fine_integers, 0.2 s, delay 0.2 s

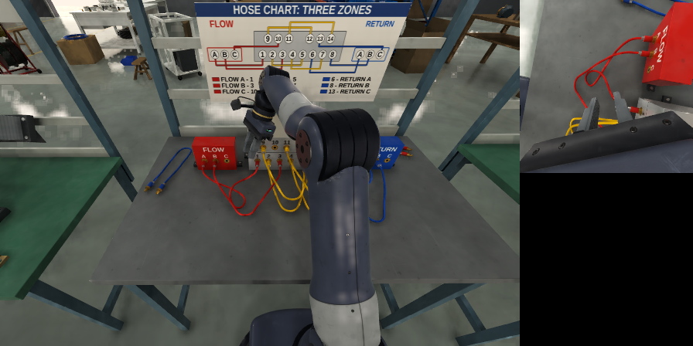R 561 187 168, -17 33 -93, 89 45 -1, 29. Base. Head 0 44. Camera 24 154 585, 72 0 -69, 0 -100 0
56146,18685,16802,-14676,-23844,-2728,2864,0,0,0,-19,7616

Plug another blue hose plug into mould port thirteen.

54978,25462,16732,-8843,-26527,-1444,2864,3,1,0,-37,7625
